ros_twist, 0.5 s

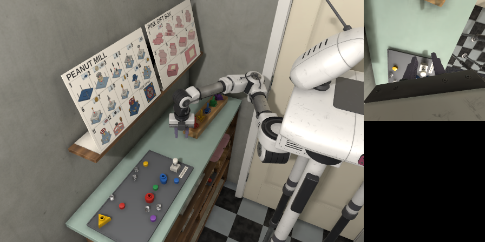R 648 -39 139, 4 -8 -100, -90 -44 0, 35. Base. Camera 233 817 1015, 34 -69 -64, -90 -44 1

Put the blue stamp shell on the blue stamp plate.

twist: {linear: {x: 0.000, y: 0.236, z: -0.050}, angular: {x: 0.09, y: 0.03, z: 0.01}}
gripper: {position: 0.035}
cmd_vel: {linear: {x: 0.000, y: 0.000}, angular: {z: 0.000}}
